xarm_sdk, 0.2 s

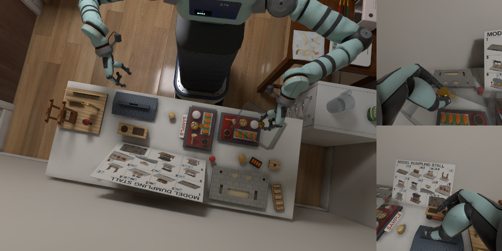R 389 -311 246, 17 64 -75, 97 -26 0, 26, tips 13 12 104, 12 66 105, 5 36 62. L 506 236 243, 24 -52 -82, -91 -42 0, 9, tips 13 -24 104, 13 -53 105, 6 -38 53. Base. Camera 675 -34 1184, -14 -1 -99, -11 99 0
right.set_servo_cartesian([389.0, -311.0, 246.2, -180.0, -41.8, 75.0])
right.set_gripper_position(276)
right.move_thumb(12.8, 12.3, 104.3)
right.move_index(12.4, 65.9, 105.5)
right.move_middle(5.3, 36.2, 62.2)
left.set_servo_cartesian([506.5, 236.1, 242.8, 180.0, -34.7, -65.3])
left.set_gripper_position(94)
left.move_thumb(12.8, -24.0, 104.2)
left.move_index(12.7, -53.2, 105.4)
left.move_middle(5.7, -37.9, 52.8)
base.move(0.0, 0.0, 0.0)

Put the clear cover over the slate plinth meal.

right.set_servo_cartesian([388.8, -311.1, 246.3, -180.0, -41.9, 75.0])
right.set_gripper_position(278)
right.move_thumb(12.7, 12.1, 104.3)
right.move_index(12.4, 65.8, 105.5)
right.move_middle(5.3, 36.2, 62.3)
left.set_servo_cartesian([503.6, 210.6, 221.4, 179.7, -35.1, -56.1])
left.set_gripper_position(0)
left.move_thumb(14.8, -36.8, 100.3)
left.move_index(14.9, -39.8, 101.1)
left.move_middle(5.7, -37.9, 52.7)
base.move(-0.1, 0.0, 0.0)
